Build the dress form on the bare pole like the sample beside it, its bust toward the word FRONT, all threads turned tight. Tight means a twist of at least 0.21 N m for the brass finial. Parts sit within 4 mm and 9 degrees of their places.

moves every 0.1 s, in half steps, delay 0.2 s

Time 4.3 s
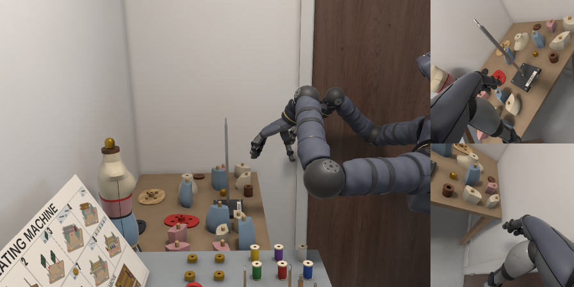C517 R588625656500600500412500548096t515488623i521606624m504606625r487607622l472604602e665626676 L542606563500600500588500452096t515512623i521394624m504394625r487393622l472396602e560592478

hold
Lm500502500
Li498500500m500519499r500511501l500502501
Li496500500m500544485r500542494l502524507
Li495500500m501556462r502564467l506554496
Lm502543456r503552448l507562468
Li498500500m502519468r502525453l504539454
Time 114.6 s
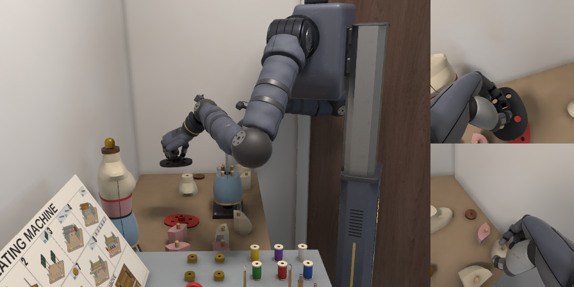C517 R522626661482598490457502590011t515528624i515565625m506544574r490540566l478539559e620588663 L465606575501591542600500497009t515469624i515436626m507455563r490457556l478458551e516568477

L531458506500538500500
L531458506500540500500
L533458508500540498500
L533458508500538498500
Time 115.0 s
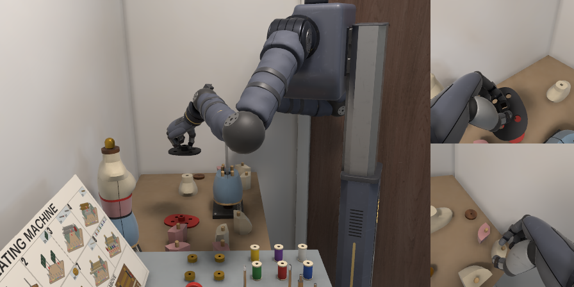C517 R522626661482598490457502590011t515528624i515565625m506544574r490540566l478539559e620588663 L473597577513591540595500468009t515469624i515436626m507455563r490457556l478458551e510556470

L531458508500538500500
L531458508500538500500
L533458508500538498500
L535460509500538498500
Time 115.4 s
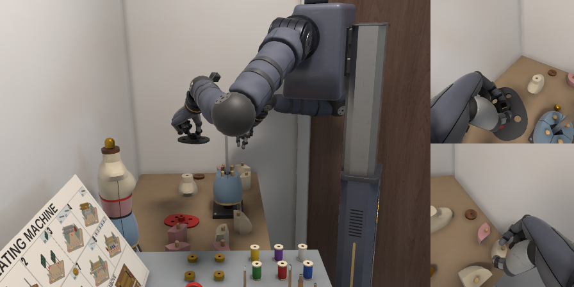C517 R522626661482598490457502590011t515528624i515565625m506544574r490540566l478539559e620588663 L480587578524591534581500442009t515469624i515436626m507455563r490457556l478458551e505546468

L535460511502538500500
L535460513502538500500
L534462515500538498500
L534464519500538498500
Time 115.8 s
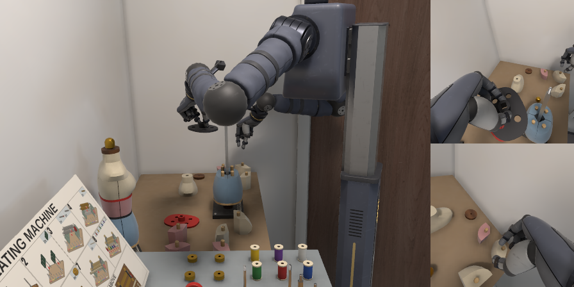C517 R522626661482598490457502590011t515528624i515565625m506544574r490540566l478539559e620588663 L488579580533591526561501421009t515469624i515436626m507455563r490457556l478458551e501543469

L533466524500538500500
L534470531500538500500
L534476537500538500500
L531486544500538500500
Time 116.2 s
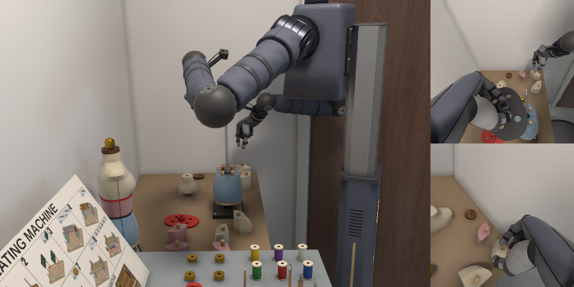C517 R522626661482598490457502590011t515528624i515565625m506544574r490540566l478539559e620588663 L496571584539591515536500407009t515469624i515436626m507455563r490457556l478458551e494548478

L526498548500538500500
L521508543500534498500
L515516536500528500500
L511522524500518500500
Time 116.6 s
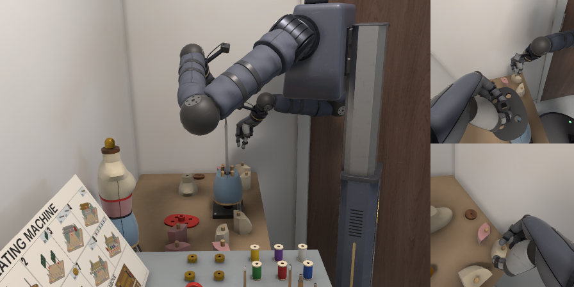C517 R522626661482598490457502590011t515528624i515565625m506544574r490540566l478539559e620588663 L503569593542591503507500400009t515469624i515436626m507455563r490457556l478458551e486556495

L507524511
L504516502
hold
hold
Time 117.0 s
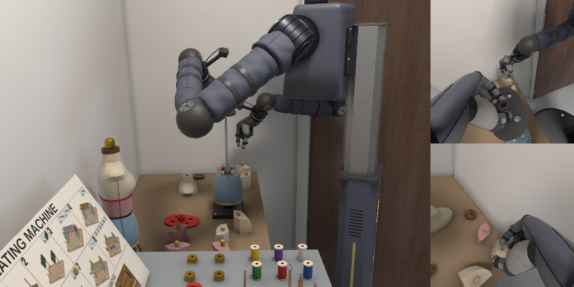C517 R522626661482598490457502590011t515528624i515565625m506544574r490540566l478539559e620588663 L505574597542591498496500400009t515469624i515436626m507455563r490457556l478458551e485559500

hold
L502504498500498500500
L504508497502494500500
hold
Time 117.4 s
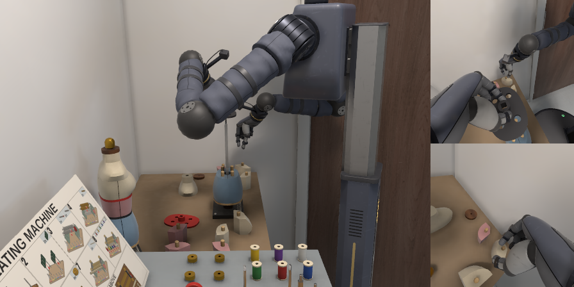C517 R522626661482598490457502590011t515528624i515565625m506544574r490540566l478539559e620588663 L505574597542591499497500400009t515469624i515436626m507455563r490457556l478458551e486559499

L502500498
hold
hold
L502500500500500498500
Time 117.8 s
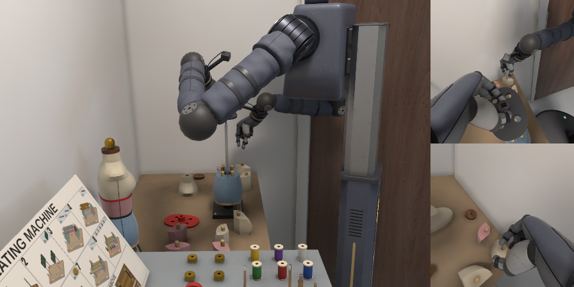C517 R522626661482598490457502590011t515528624i515565625m506544574r490540566l478539559e620588663 L505575597542591501499501400009t515469624i515436626m507455563r490457556l478458551e487560498

L502502500
L500508500
L500512500
L500518500
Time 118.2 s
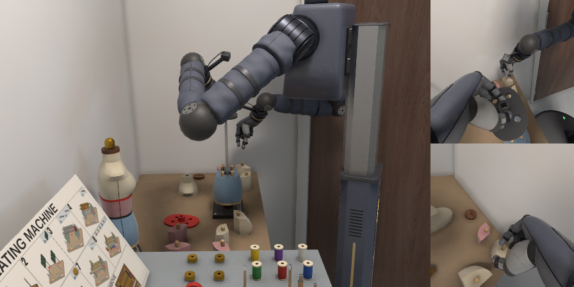C517 R522626661482598490457502590011t515528624i515565625m506544574r490540566l478539559e620588663 L505575597543590501499501400009t515469624i515436626m507455563r490457556l478458551e487560498

L500522500t501487496i503515495
L500522500
L500522500
L500526500
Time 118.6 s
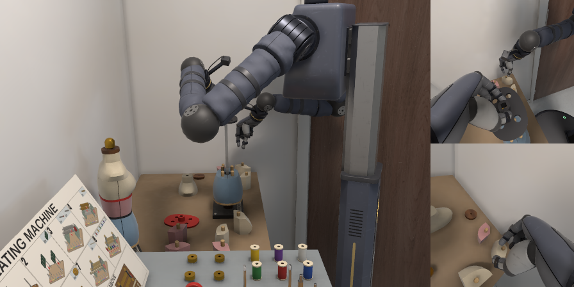C517 R522626661482598490457502590011t515528624i515565625m506544574r490540566l478539559e620588663 L505579597543590501499501400009t515470624i516437626m507455563r490457556l478458551e489561497

L500530500
L500540500
L502552500
L500568500
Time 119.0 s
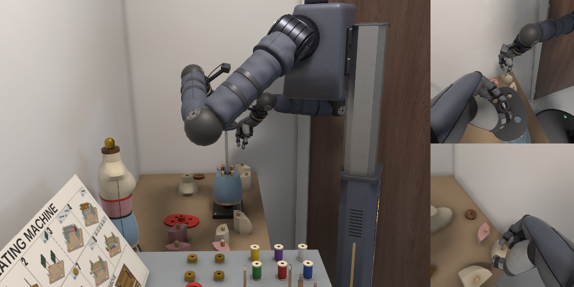C517 R522626661482598490457502590011t515528624i515565625m506544574r490540566l478539559e620588663 L505586597543590501499501400009t515470624i516437625m507455563r490457556l478458551e491564496

L500580500
L500586500
L502586500
L502582500
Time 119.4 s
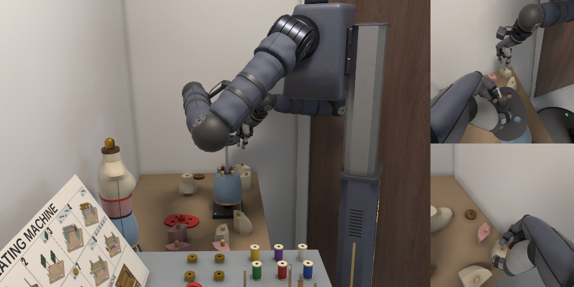C517 R522626661482598490457502590011t515528624i515565625m506544574r490540566l478539559e620588663 L505602597543590501499501400009t515470624i516437625m507455563r490457556l478458551e496568495

L500574500t502485496i501513496
L500558500
L500542500
L500530500
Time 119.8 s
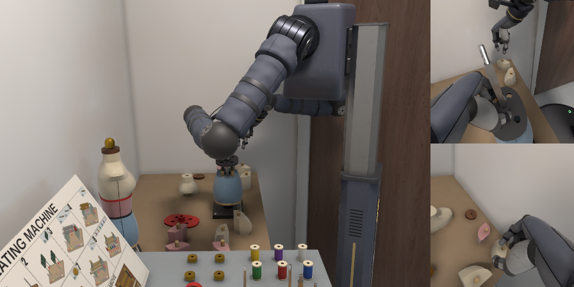C517 R522626661482598490457502590011t515528624i515565625m506544574r490540566l478539559e620588663 L506619597543590501499501400009t515470624i516437625m507455563r490457556l478458551e500573496

L500522500
L500516500
L500512500
L500508500
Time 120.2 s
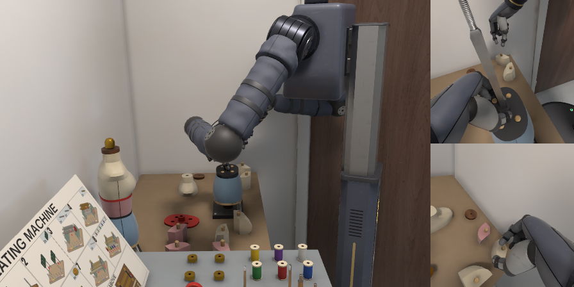C517 R522626661482598490457502590011t515528624i515565625m506544574r490540566l478539559e620588663 L506625597543590501499501400009t515470624i515437625m507455563r490457556l478458551e502574496

hold
hold
Lt501493498i501507498
Lt500501500i500501500
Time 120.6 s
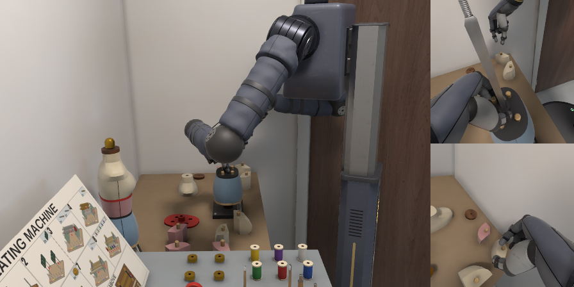C517 R522626661482598490457502590011t515528624i515565625m506544574r490540566l478539559e620588663 L506627597543590501499501400010t515471624i515436626m507455563r490457556l478458551e502575496

Lt500502500i500499500
Lt500503500i500497500
L500500500t500503500i500496500
Lt500506500i500493500m500500502r500501502l500501501
Lt500507500i500495500m500501507r500502504l501503503
Lm500502507r500501503l501502505
Lt500504500m500501508r500501506
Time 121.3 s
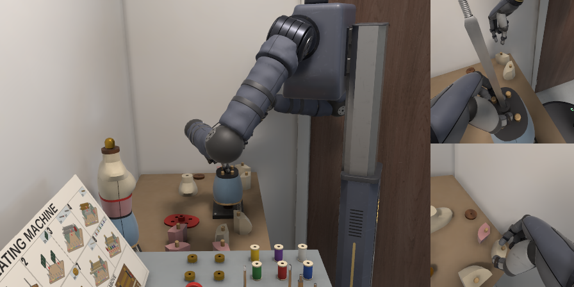C517 R522626661482598490457502590011t515528624i515565625m506544574r490540566l478539559e620588663 L506627597543590501499501400017t515475624i515430626m507455564r490458557l478459551e502575496

Lt499502500l500500502
Lt499500500m500500502r500501505l500499503
Lt500499500m500500502
Lt500498500r500500502l500500503
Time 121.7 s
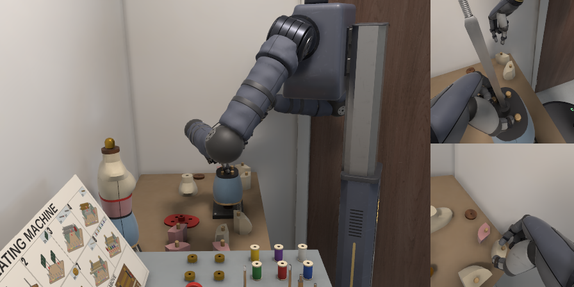C517 R522626661482598490457502590011t515528624i515565625m506544574r490540566l478539559e620588663 L506627597543590501499501400022t515480624i515428626m507457573r490459563l479461556e502575496

Lr500500501
hold
R495490495500496500500 L494488499
R483474488500490502500 L484468498
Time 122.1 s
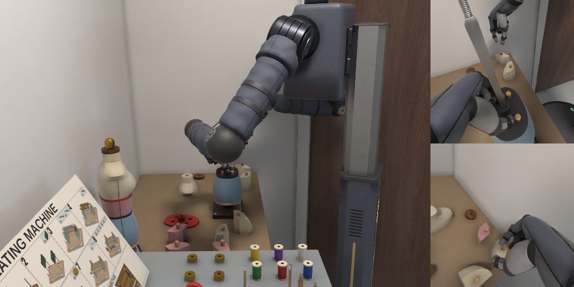C517 R522626661482598490457502590011t515528624i515565625m506544574r490540566l478539559e620588663 L506627597543590501499501400020t515478624i515428626m507457574r490460566l478461559e502575496

R471456478500484502500 L472454496500496500500
R458440466500476500500 L465450491500488502500
R451430461500472502500 L454448484500478502500
R451426461500472502500e427506517 L441448476499470504500
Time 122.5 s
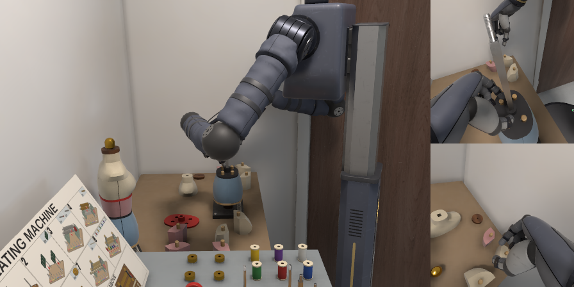C517 R516617656482598487447501585011t515528624i515565625m506544574r490540566l478539559e614590664 L500618596542591503503501400020t515478624i515428626m507457574r490460566l478461559e499571494

R451424461498472502500e419504516 L433450471499466506500
R449424461498472502500e414500511 L429452471497466506500
R449424461498470502500 L429452471498466504500
R449424461498470502500 L429452469497466506500
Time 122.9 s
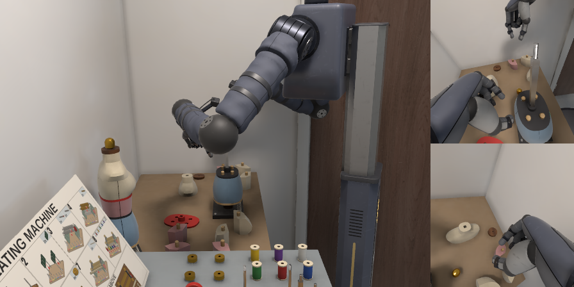C517 R505600648484597483430501571011t515528624i515565625m506544574r490540566l478539559e596591667 L486607591537592511528501404020t515478624i515428626m507457574r490460566l478461559e498563486

R449426461498472502500 L429454469497466506500
R450428463498474502500 L429452469497466506500
R458436468498476502500 L429452469498464504500
R465446473498480502500 L431452469498464504500
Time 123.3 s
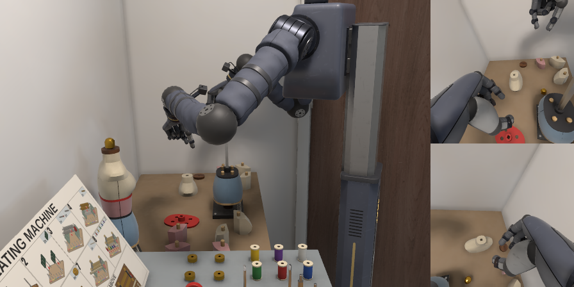C517 R494584639487597479416501554011t515528624i515565625m506544574r490540566l478539559e575588667 L470596584530594518552501414020t515478624i515428626m507457574r490460566l478461559e498556480

R473460478500484502500 L431452471495466505500
R482472486500490502500 L431452471495466505500
R489482493500494500500 L429454471496466503500
L431454471494466503500
